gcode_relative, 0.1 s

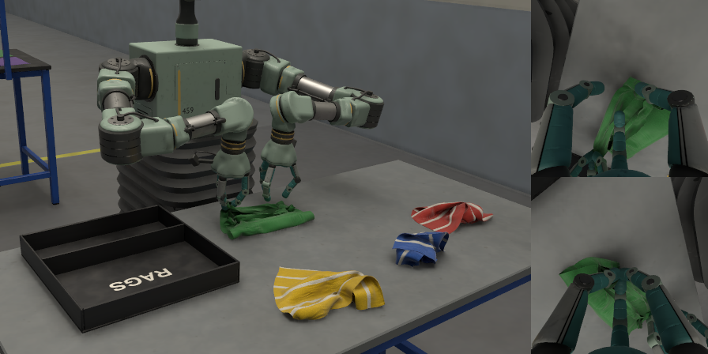R 365 -78 54, -14 0 -99, -50 87 7, 0, tips 0 -6 146, 4 3 147, -8 6 146. L 337 88 43, -11 -5 -99, 49 86 -10, 50, tips 0 33 147, 29 -16 147, -29 -17 147. Base. Camera 1580 -873 655, -75 56 -34, 59 81 4

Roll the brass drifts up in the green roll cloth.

T1 G91 G1 X0.0 Y0.0 Z0.0 A0.0 B0.0 C0.0 S33.1
T2 G91 G1 X-0.3 Y0.3 Z-1.7 A0.0 B0.0 C0.0 S50.2
